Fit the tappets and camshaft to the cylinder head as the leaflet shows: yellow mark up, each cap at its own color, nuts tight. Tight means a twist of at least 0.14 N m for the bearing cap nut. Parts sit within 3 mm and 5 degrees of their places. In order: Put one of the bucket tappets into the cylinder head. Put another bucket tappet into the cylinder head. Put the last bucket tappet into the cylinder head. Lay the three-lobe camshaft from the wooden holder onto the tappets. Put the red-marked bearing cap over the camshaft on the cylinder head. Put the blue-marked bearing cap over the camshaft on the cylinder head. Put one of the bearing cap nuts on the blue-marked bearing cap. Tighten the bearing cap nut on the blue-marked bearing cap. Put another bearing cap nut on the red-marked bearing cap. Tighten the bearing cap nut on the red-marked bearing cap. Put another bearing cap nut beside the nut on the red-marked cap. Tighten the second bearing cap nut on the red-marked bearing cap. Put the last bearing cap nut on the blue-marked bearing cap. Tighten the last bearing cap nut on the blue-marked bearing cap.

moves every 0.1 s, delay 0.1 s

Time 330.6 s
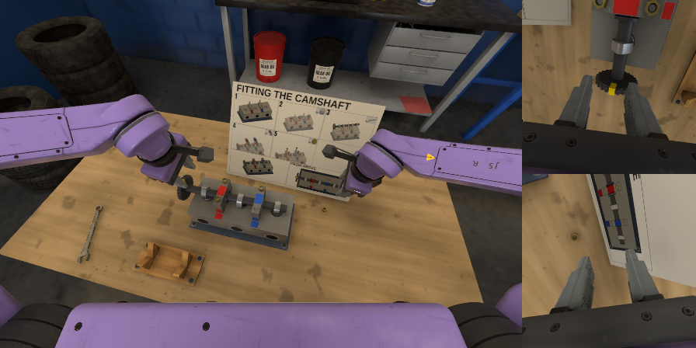C556 R555631325500597523526478594040e623552267 L450609323501597525477525406040e379542269 E500556

R480537484485453494500 L470498517510458487500
R484536487486456496497 L471498517510458486507
R489532490488465498500 L471499517509459485500
R493525494491474499500 L470500517509460484505
R496516496 L470500517510460482500
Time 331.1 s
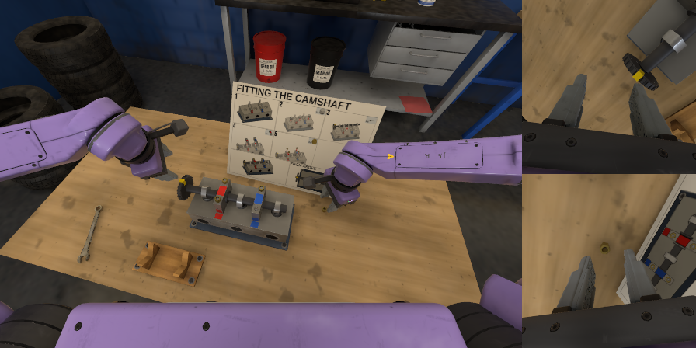C556 R549643320500600505472496596037e614550281 L440609329500593537529535411053e371551261 E500556

R498508498 L470501517510460481500
L471501517510461480500
L471502516510461480500
L471503516510462479500
L471505516510463478500
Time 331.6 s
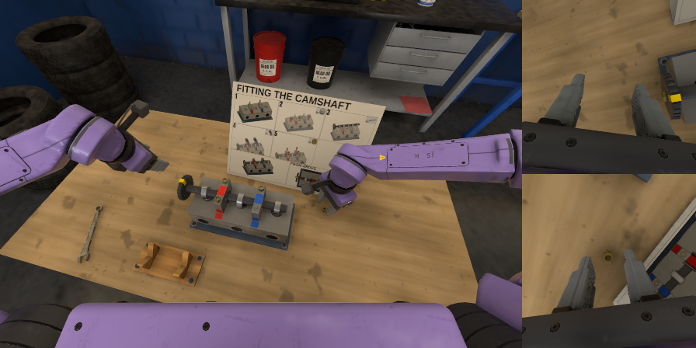C556 R548648319500600500460500592037e611551284 L427609336501587550581529449058e366563253 E500556

L472506516509464477500
L474508515509467478500
L479508512507473481500
L485507508506480486500
L491504505504488491500
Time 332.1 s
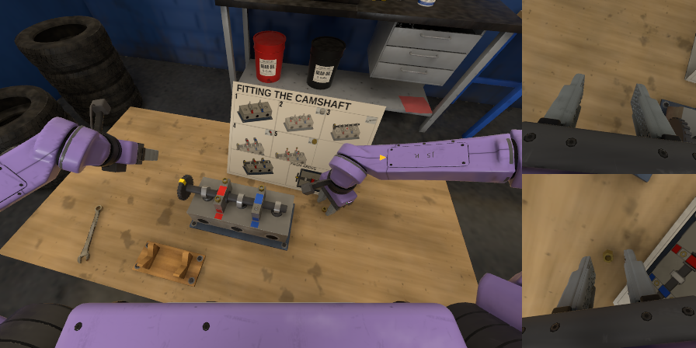C556 R548647319500600500460500592037e612551284 L417612342501580560600505492058e364574245 E500556

L496502502502494496500
hold
hold
hold
R501506500500501500493
R502513500500502500500
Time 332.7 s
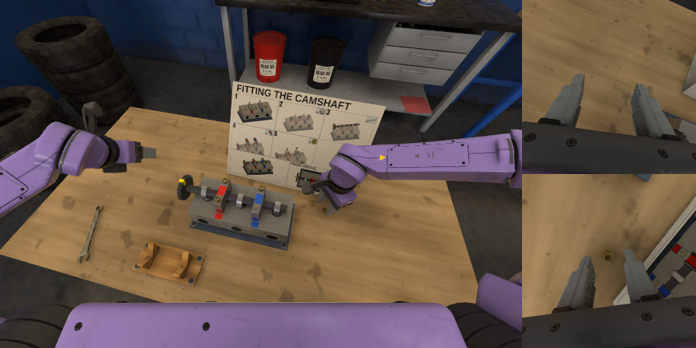C556 R548648319500600500460500592037e611551284 L416612343500579562600500500058e364576243 E500556

R502517500
R501517500
R500512500
hold
hold
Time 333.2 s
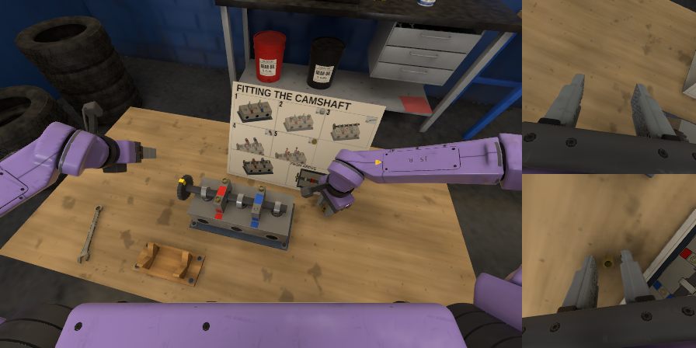C556 R548652319500600500462500592030e611553286 L416612343500579562600500500058e364576243 E500556

R500501500500500500494
hold
hold
hold
R500500500500500500476
